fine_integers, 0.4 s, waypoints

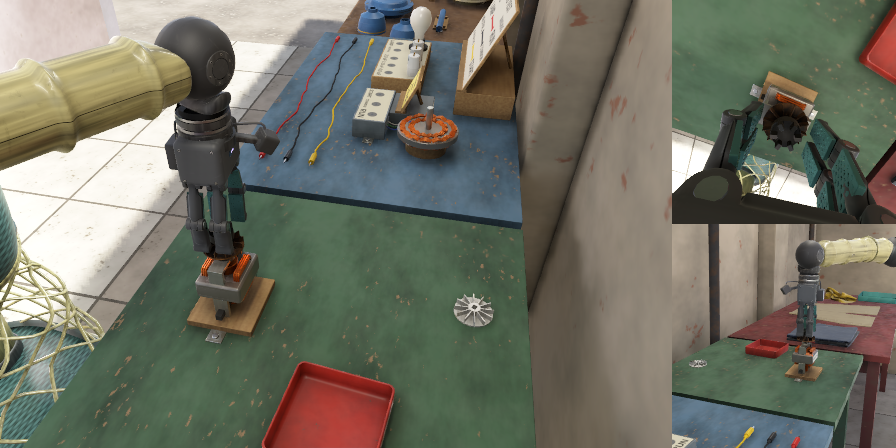R 683 47 934, -1 -1 -100, 23 -97 1, 58. Camera 1027 -427 1389, -27 73 -63, 94 35 0
68341,4655,93421,31114,3706,-147,5815

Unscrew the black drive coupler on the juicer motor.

68412,4604,93449,30077,-8840,-67,2218
